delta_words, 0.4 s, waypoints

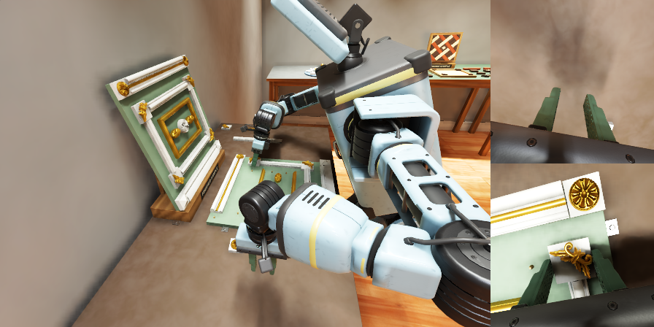R 19 585 931, -22 98 5, 21 0 98, 53. L 19 525 347, 0 100 0, -98 0 22, 34. Base. Camera 623, -3 54 84, 100 5 0

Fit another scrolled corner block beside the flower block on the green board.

R down 10 close 11 L right 0 B500500500
